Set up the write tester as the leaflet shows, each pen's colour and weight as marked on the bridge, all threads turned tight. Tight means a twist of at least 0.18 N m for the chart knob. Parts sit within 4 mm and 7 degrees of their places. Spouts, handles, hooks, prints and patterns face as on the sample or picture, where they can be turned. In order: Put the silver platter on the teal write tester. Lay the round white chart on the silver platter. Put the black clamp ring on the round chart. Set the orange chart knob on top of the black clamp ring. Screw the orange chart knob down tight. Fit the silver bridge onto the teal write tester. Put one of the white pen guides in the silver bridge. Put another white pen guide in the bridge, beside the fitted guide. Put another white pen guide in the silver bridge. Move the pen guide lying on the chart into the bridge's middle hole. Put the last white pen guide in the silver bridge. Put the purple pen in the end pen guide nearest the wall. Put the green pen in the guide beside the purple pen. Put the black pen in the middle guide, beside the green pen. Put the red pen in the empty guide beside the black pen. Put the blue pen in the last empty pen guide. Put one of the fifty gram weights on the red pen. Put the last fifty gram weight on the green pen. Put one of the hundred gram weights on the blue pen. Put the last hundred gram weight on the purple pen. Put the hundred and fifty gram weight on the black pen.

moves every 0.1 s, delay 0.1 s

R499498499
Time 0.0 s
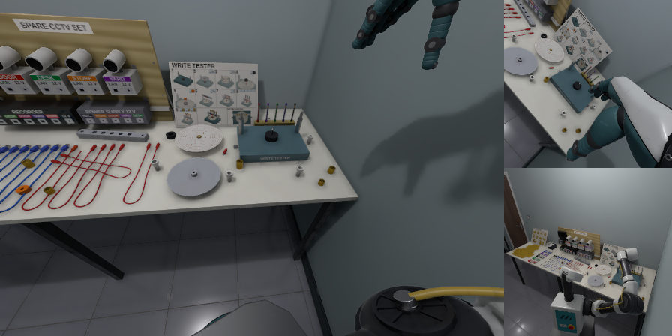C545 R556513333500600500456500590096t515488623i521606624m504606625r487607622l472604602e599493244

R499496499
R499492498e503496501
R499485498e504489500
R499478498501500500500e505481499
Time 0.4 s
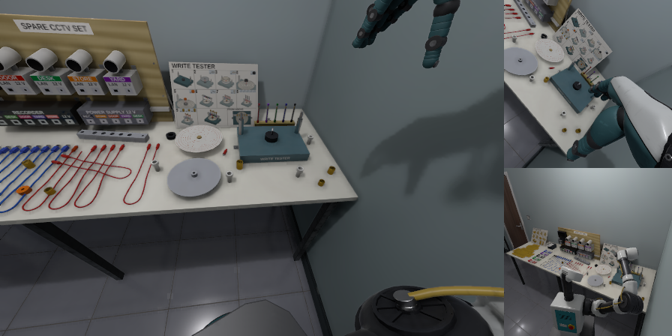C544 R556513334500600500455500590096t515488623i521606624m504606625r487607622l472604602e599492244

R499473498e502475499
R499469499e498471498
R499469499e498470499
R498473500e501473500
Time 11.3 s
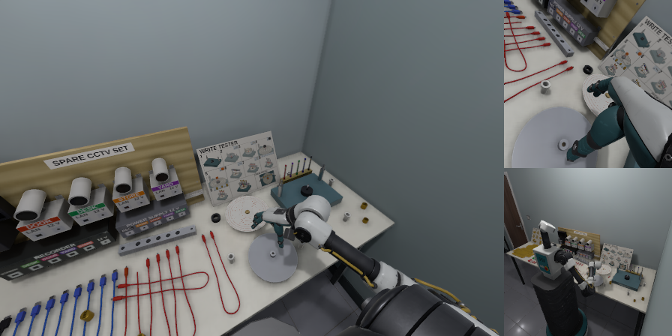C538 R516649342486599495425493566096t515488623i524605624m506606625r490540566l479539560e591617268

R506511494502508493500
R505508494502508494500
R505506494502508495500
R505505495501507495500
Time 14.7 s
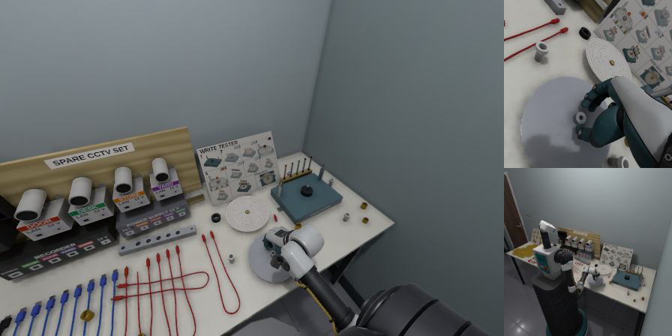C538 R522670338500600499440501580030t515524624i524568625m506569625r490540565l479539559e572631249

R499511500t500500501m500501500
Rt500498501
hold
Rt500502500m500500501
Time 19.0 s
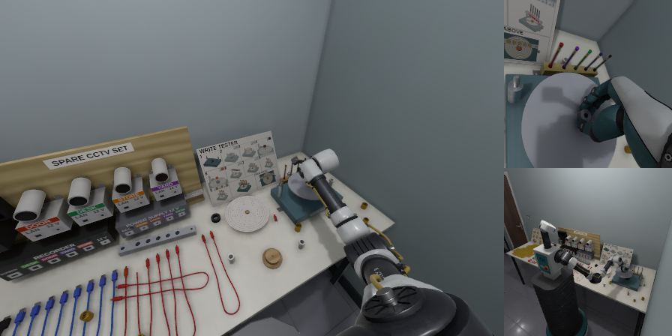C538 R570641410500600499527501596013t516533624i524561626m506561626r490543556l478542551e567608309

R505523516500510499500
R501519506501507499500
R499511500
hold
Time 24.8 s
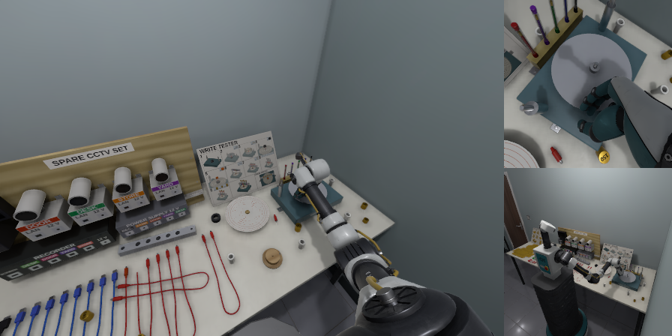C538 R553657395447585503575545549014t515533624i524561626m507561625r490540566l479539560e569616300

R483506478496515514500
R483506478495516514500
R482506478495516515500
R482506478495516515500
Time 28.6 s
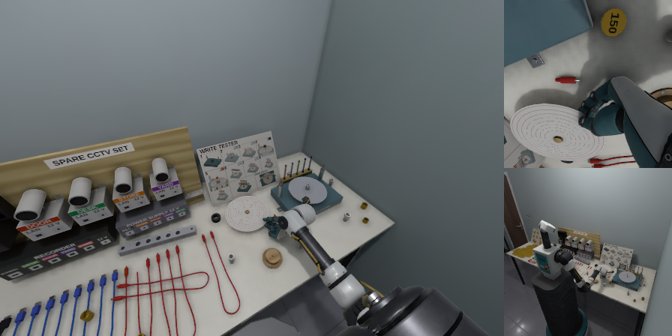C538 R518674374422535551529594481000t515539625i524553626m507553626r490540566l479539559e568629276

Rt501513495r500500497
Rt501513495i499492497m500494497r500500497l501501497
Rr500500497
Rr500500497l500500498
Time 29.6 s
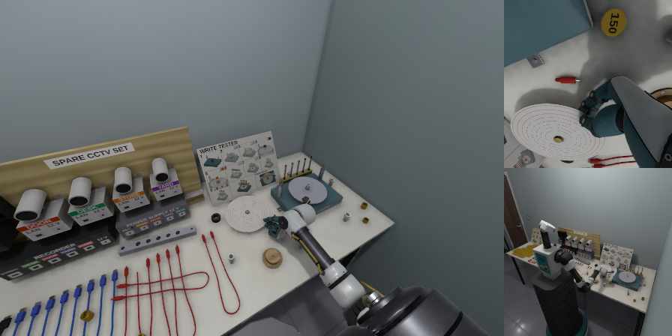C538 R518674374422535551529594481000t515541624i525552625m507553625r490541557l479541552e568629276

R499499500
hold
Rr500502499l500501499
R499499499501500502500
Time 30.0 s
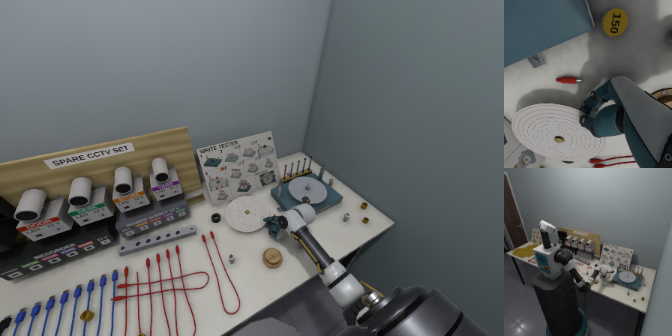C538 R518674375422535551529594481000t515541624i523553625m507553625r490542557l478541552e568629276

R500498499503500505500
R500497499506500509500
R500495499509500513500
R500495499510500515500
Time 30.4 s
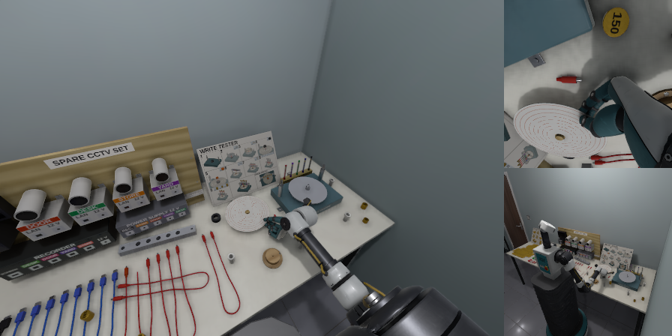C538 R518673375419526553521597485000t515541624i523552625m507553625r490543556l478542551e572628273

R500495499510500514500
R500496499508500512500
R500497499506500509500
R499491500504500505500
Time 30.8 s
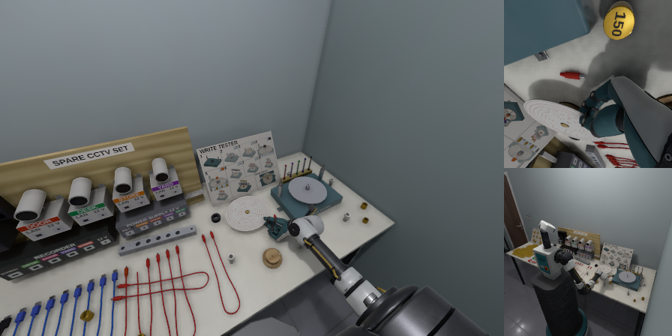C538 R518671375417505555504600497000t515541624i523552625m507553624r490543556l478542551e577626271

R499483500503499501500
R499477500505497497500
R500479500508494493500m499495498
R499481501512492490500
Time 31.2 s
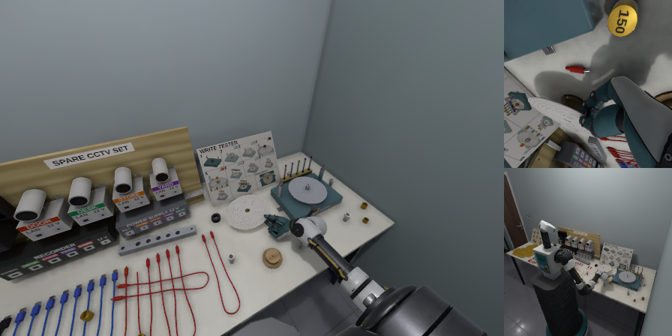C538 R518665375415502553504600503000t515540624i523552625m507553624r490543556l478542551e581624271

R499482501513491488500
R499481501514490487500
R500481501514490487500
R500481501514490486500
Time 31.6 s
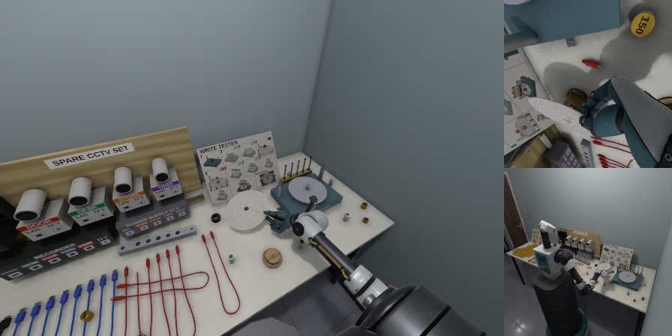C538 R518659375410507543518596521000t515540624i523552625m506552624r490543556l478542551e583622272

R500481501513490486500
R499480501513489486500
R499480501513489486500t501513495m500496499
R499480501513489486500
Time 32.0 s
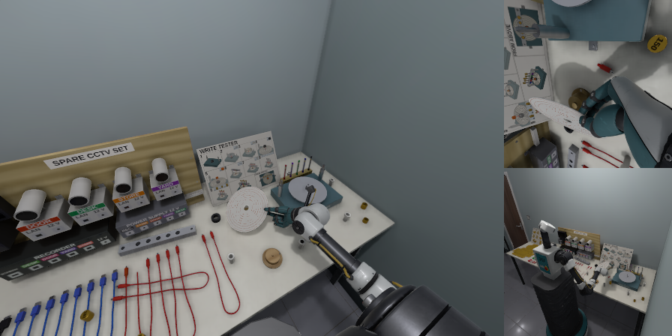C538 R518653375407518532531586540000t515540624i523552625m506552624r490543556l478542551e585620273

R499480501512489486500
R499480502512488486500
R500480502511488486500
R499480501511488486500
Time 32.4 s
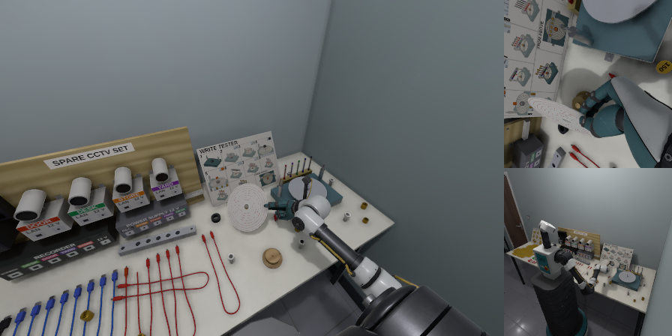C538 R518646375408531522538572559000t515540624i523552625m507552625r490543556l478542551e587618276

R499479501511488485500
R499480501511489485500
R499480501511488486500
R499480501510488486500
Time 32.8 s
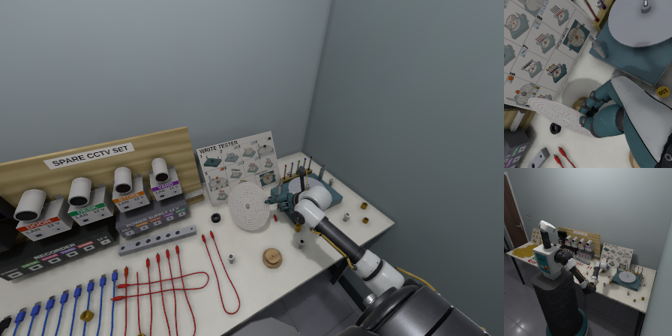C538 R519639375413547514540554574000t515540624i523552625m507552625r490543556l478542551e588616279

R499479501510488485500
R499479501510488485500
R499480501510487485500
R499480501509487485500
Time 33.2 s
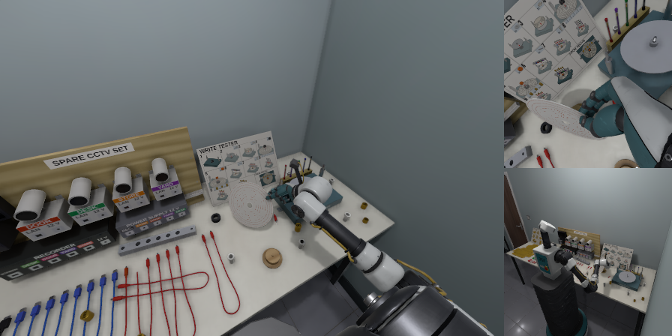C538 R519633375421562507536536586000t515540624i523552625m507552625r490543556l478542551e588614283

R499480501509487485500
R499480501509487484500
R500480501509487484500
R499480501508487484500
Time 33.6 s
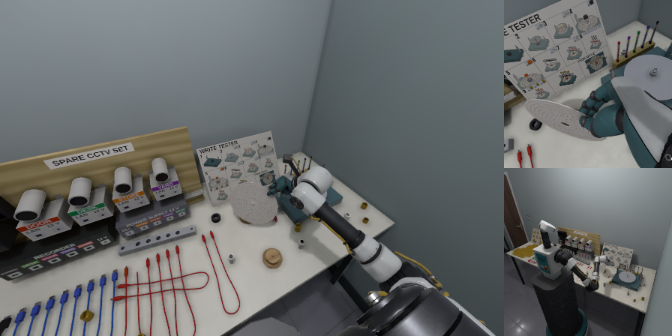C538 R520626376435576503526519595000t515540624i523552625m507553625r490543556l478542551e586613287

R499481501508487485500
R500481501508487485500
R501481501508487484500
R502481501507487484500
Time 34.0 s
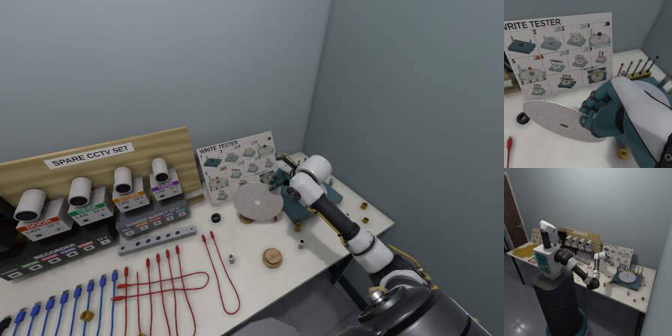C538 R521620376452588502511505599000t515540624i523552625m507553625r490543556l478542551e583613292

R502482501507487484500
R503482501507487485500
R504483502507486484500
R506485502507486484500
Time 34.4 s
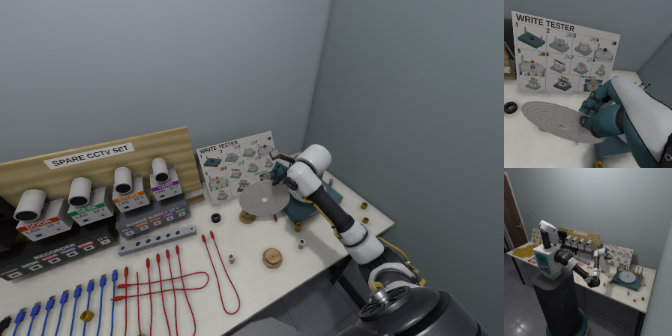C538 R523614377470595503494495600000t515541624i523552625m507553625r490543556l478542551e579613296

R508487503506487484500
R510491503506487484500
R512495504506487484500
R512499504506486484500
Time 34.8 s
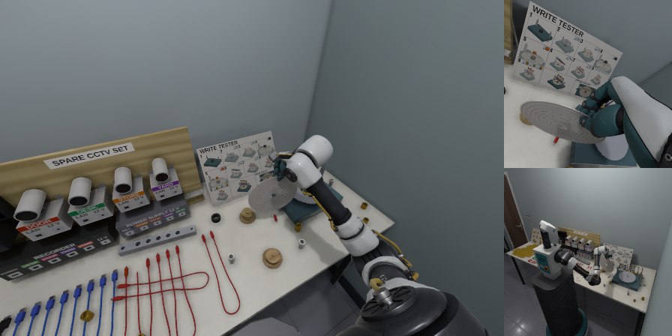C538 R528610379490599508475490596000t515541624i523552625m507553625r490543556l478542551e577612299

R513500504506486484500
R513502504505486484500
R513502504505486484500
R512502504505486484500
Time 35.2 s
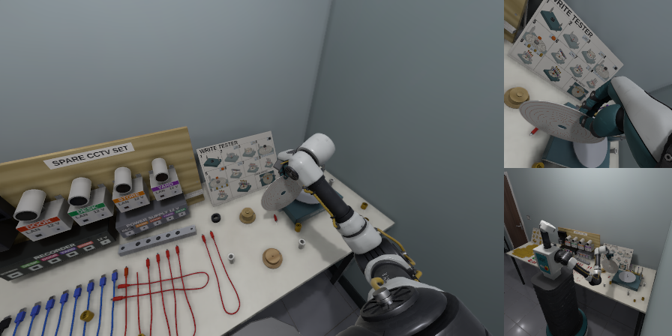C538 R534611381509598515455491589000t515541624i523552625m507553625r490543556l478542551e579610299

R512502503505486484500
R512503503505487484500
R513503503505486483500
R513504503505486483500
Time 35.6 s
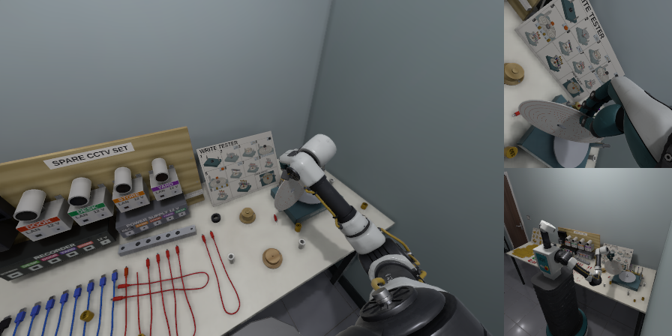C538 R540612383526593524439497579000t515541624i523552625m507553625r490543556l478542551e581610298

R513504503505486483500
R513504503504487484500
R513504503504486484500i499494498m499494497
R514504503504486483500
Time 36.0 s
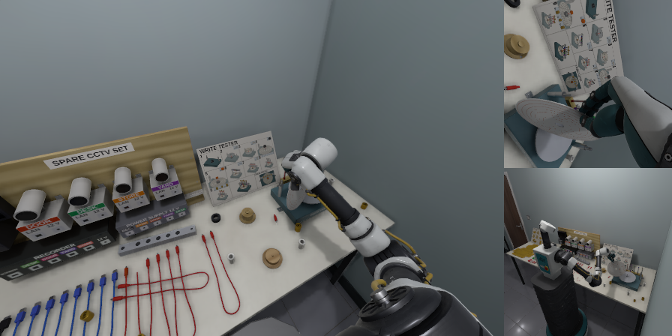C538 R546614385541584535426508567000t515541624i523552625m507553626r490543556l478542551e584609296

R513506503504486483500
R513506503504486484500
R513507503503486484500
R513507502503486483500
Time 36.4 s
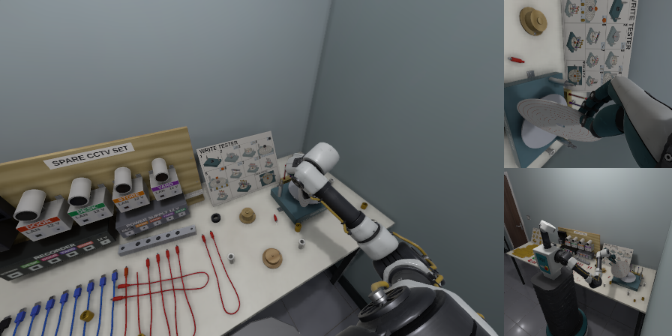C538 R552616387550572548418522552000t515541624i523552625m506553626r490543556l478542551e589606293

R513508502504486483500
R512510502504486483500
R513510502503486483500
R512511501503486484500
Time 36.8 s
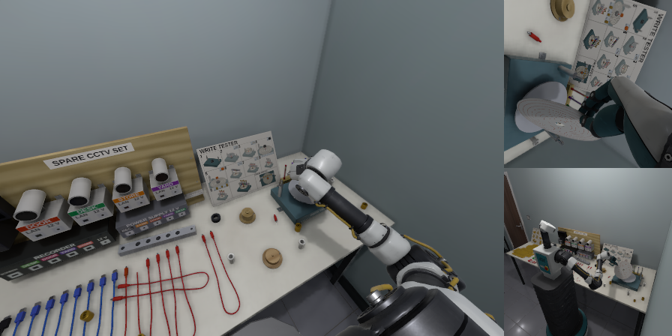C538 R557619388554558561416539538000t515541624i523552625m506553626r490543556l478542551e593605290

R512510501503486484500
R512511501503486483500
R512511501503487483500
R511513501503487483500
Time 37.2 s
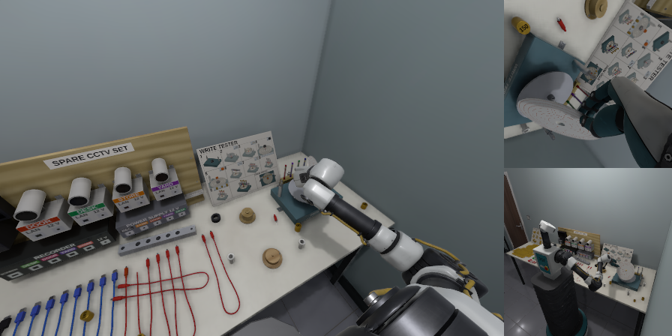C538 R562624389553544572421556525000t515541624i523552625m506553626r490543556l478542551e598602286

R511513501503486483500
R511514501502486483500
R511513501502486483500
R510514501502486483500
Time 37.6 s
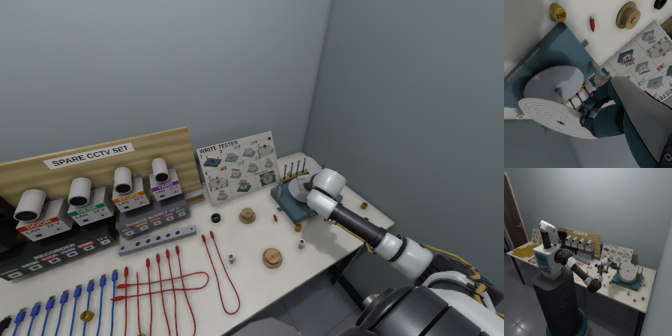C538 R567629390547530583431572513000t515541624i523552625m506553626r490543556l478542551e601601282

R509514500503486483500
R509515500503486483500
R508516500503487483500
R506513500502489487500
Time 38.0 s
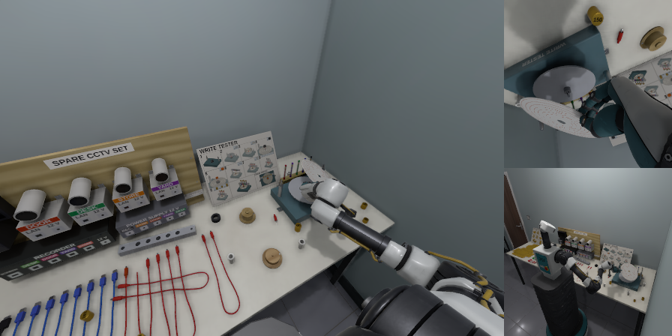C538 R570634391536518592447585504000t515541624i523552625m506553625r490543556l478542551e601602278

R502507500501494493500
hold
hold
hold
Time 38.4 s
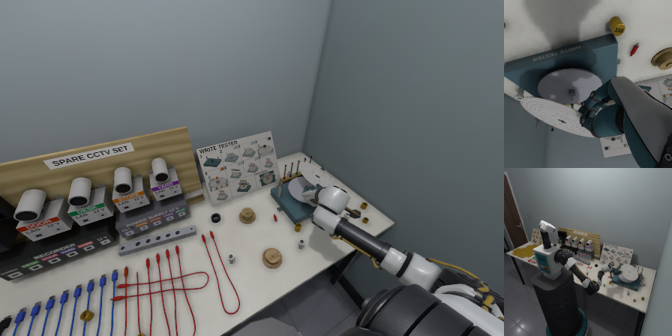C538 R571637391531513594455589502000t515541624i523552625m506553625r490543556l478542551e601603277

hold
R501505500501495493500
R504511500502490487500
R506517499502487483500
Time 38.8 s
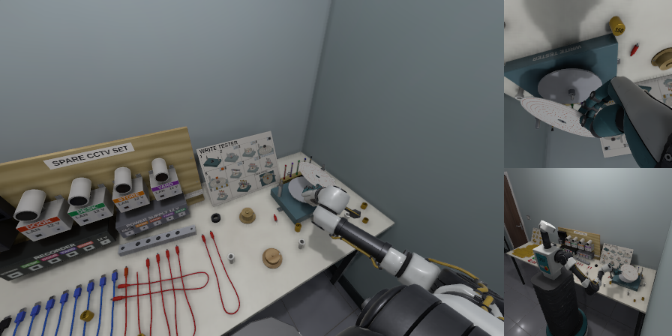C538 R572638391528511595459591501000t515541624i523552625m506553625r490543556l478542551e600605276

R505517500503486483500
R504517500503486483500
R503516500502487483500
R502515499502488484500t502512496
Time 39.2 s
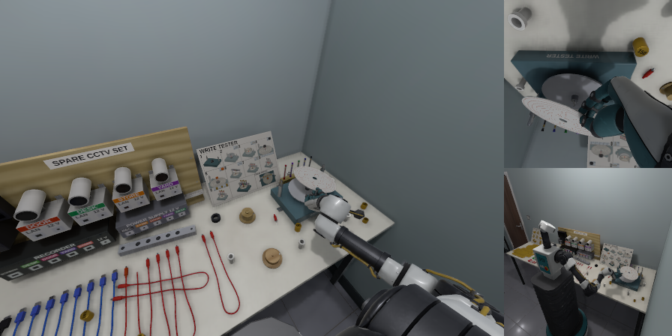C538 R573645392512504599481598499000t515541624i523552625m506553625r490543556l478542551e598609272

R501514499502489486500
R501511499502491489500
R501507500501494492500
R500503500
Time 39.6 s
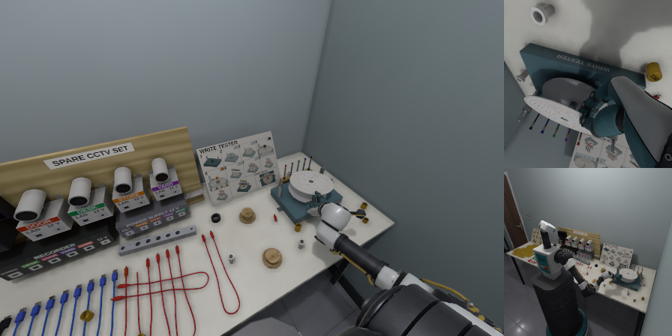C538 R574650392499500600498600500000t515540624i523552625m506553625r490543556l478542551e596612270

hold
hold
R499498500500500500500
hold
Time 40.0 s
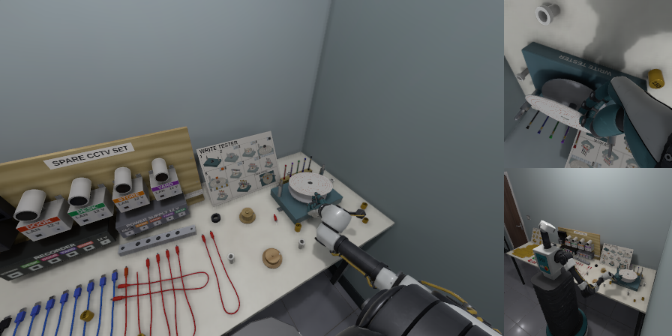C538 R574651392497501600500600499000t515540624i523552625m506553625r490543556l478542551e595612270

hold
hold
R496506501504500502500
R494513502506500504500
R493521501505500504500
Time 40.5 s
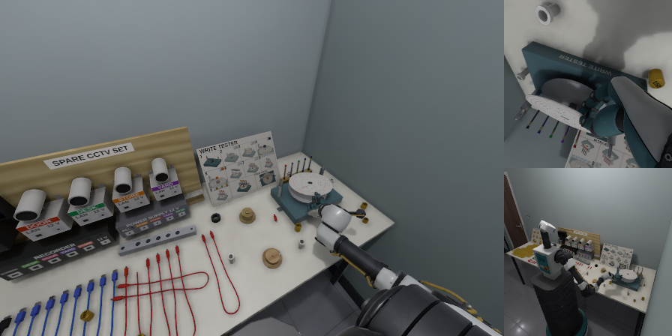C538 R573652392497498600499600502000t515540624i523552625m506553625r490543556l478542551e593615269

R495520500503500502500
R498516499
R499509498
R500504497
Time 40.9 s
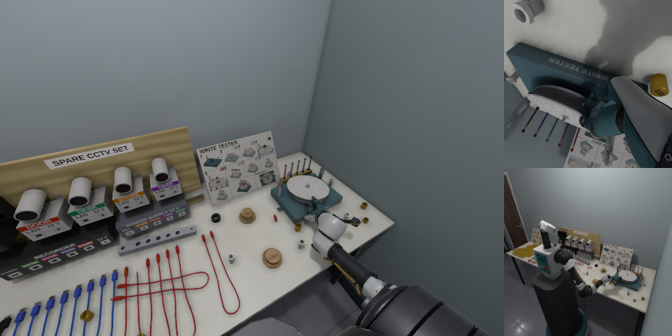C538 R572659392498494600496600506000t515540624i523552625m506553625r490543556l478542551e587620268

R500502496
R500503497
R499504499
hold
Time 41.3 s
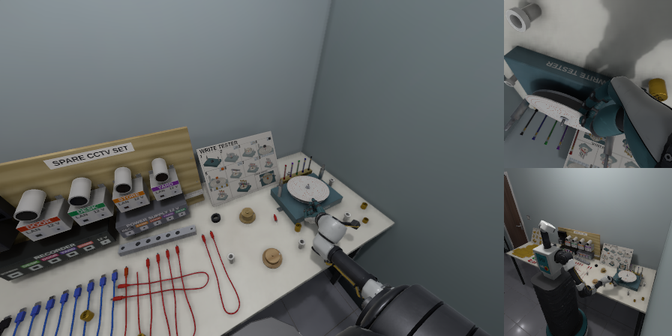C538 R572661391497494600496600506000t515540624i523552625m506552625r490543556l478542551e587620267

R499502500
hold
hold
hold
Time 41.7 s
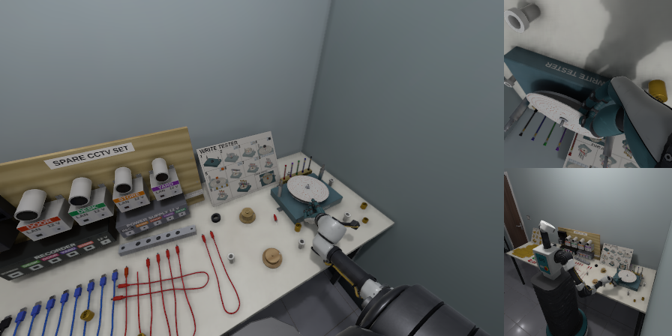C538 R572661392497494600496600506000t515540624i523552625m506551625r490543556l478542551e587620268

R499500500t501507498i499497499m500499499
R499499500t500501500i500499500m500500501
R499498500t500498500i500502500m500502500
R499497500t500496500i500504500m500504500
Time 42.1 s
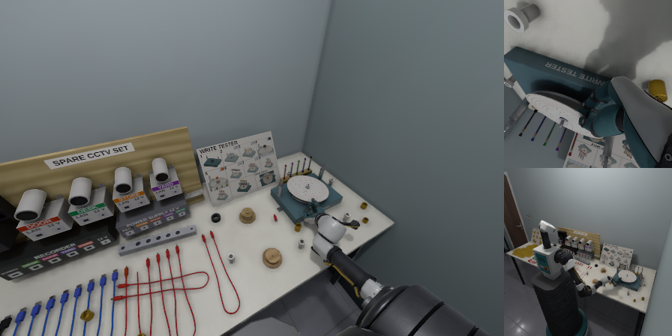C538 R572661391497494600496600505000t515538625i523552625m506552626r490543556l478542551e587620267

R499496500t500494499i501510500m500509499r500499502l500499501
R499496500t500494499i500507500m500511499r500497504l501498505
R499498498t500497500m500511500r500499505l500499503
R499500494i500501500m500510501r500499503l501498505
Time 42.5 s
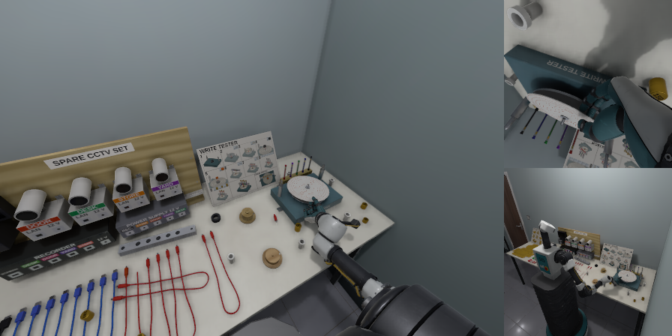C538 R572660392497494600496600506012t515532624i523560625m506557623r490541559l478541554e588620268

R500503489m500509502r500499506l500500503
R500505485t500501500m500509502r500499505
R500505485m500507502l500500502
R499503486r500500502
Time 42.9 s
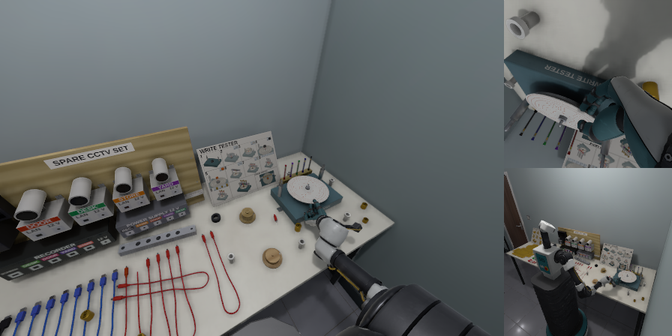C538 R572661387497494600496600505015t515533624i524561625m506565625r490540565l478540557e590619264

Rm500502501
R498499496m500500501l501500501
Rm500495500
Rm500494499
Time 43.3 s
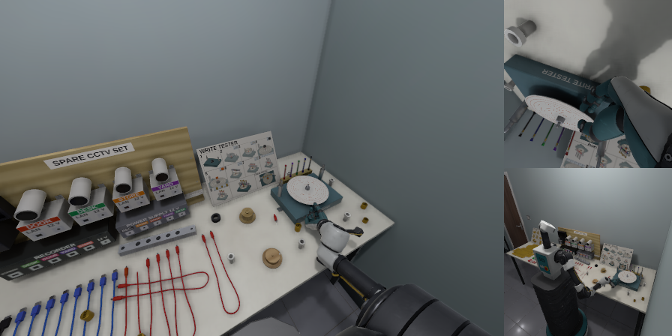C538 R572662384498494600496600506015t515533624i524561625m506566626r490540566l479540559e591618262

Rl500499501
R498495499499501501500t500487500i500513500m500511499
R496488497497504503500t500480500i500520500m500519500
R487482496495507506500
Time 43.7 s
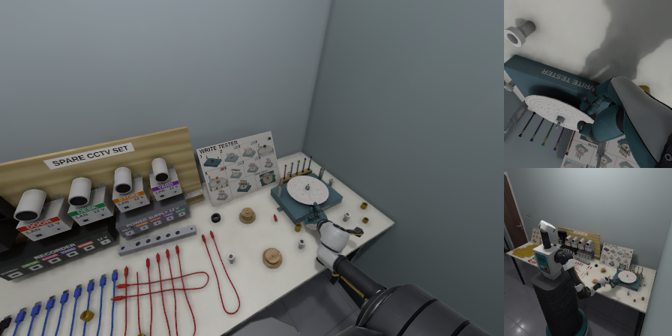C538 R572660384499496600495600504033t515523625i524571625m506572625r490540566l479539560e592617262

R475480496493510510500
R465484496491512513500
R460489498490513514500
R458495500490514514500
